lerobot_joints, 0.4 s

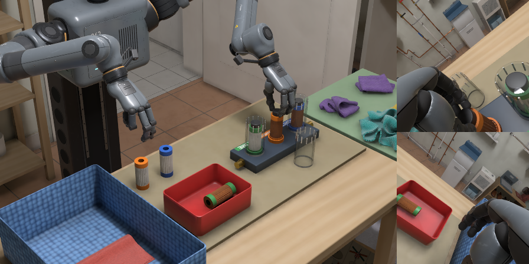R joints 62 85 -40 112 -103 77 -136, 535 -210 1078, 0 0 -100, 100 0 0, 64, tips 17 6 123, 27 87 125, 6 87 125, -13 40 67. L joints 111 86 -121 123 61 -45 74, 594 253 981, 0 0 -100, -100 -4 0, 21, tips 17 -26 123, 25 -64 125, 6 -63 124, -13 -40 66. Torso joints 611. Base. Camera 1738 -1019 1990, -64 54 -54, 65 76 -1
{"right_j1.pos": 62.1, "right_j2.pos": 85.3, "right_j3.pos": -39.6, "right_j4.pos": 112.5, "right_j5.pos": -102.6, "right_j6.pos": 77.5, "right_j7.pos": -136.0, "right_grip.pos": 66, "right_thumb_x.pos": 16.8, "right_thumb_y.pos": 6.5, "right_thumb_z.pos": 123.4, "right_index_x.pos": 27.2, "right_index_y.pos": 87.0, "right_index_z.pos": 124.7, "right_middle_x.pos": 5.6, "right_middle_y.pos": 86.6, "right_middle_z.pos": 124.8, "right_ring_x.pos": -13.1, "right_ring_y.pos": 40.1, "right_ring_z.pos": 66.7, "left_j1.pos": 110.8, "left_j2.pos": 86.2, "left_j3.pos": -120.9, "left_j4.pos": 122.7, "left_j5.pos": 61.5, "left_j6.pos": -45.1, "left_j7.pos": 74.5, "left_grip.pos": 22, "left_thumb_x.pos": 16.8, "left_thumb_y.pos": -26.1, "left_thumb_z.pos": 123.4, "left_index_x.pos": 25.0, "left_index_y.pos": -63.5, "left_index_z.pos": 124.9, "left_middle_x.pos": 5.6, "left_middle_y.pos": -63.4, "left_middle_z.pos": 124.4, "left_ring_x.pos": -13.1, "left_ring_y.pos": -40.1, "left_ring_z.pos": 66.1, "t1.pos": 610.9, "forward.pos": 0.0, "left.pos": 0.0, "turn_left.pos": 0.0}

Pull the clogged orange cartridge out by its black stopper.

{"right_j1.pos": 62.1, "right_j2.pos": 85.4, "right_j3.pos": -39.5, "right_j4.pos": 112.5, "right_j5.pos": -102.6, "right_j6.pos": 77.5, "right_j7.pos": -136.0, "right_grip.pos": 67, "right_thumb_x.pos": 16.9, "right_thumb_y.pos": 6.0, "right_thumb_z.pos": 123.4, "right_index_x.pos": 27.5, "right_index_y.pos": 87.2, "right_index_z.pos": 124.8, "right_middle_x.pos": 5.6, "right_middle_y.pos": 86.7, "right_middle_z.pos": 124.5, "right_ring_x.pos": -13.2, "right_ring_y.pos": 40.1, "right_ring_z.pos": 66.2, "left_j1.pos": 112.1, "left_j2.pos": 86.9, "left_j3.pos": -120.0, "left_j4.pos": 123.0, "left_j5.pos": 64.0, "left_j6.pos": -46.4, "left_j7.pos": 72.5, "left_grip.pos": 5, "left_thumb_x.pos": 20.6, "left_thumb_y.pos": -58.8, "left_thumb_z.pos": 111.2, "left_index_x.pos": 24.0, "left_index_y.pos": -46.5, "left_index_z.pos": 118.9, "left_middle_x.pos": 5.6, "left_middle_y.pos": -49.6, "left_middle_z.pos": 118.2, "left_ring_x.pos": -13.2, "left_ring_y.pos": -40.2, "left_ring_z.pos": 60.9, "t1.pos": 610.9, "forward.pos": 0.0, "left.pos": 0.0, "turn_left.pos": 0.0}
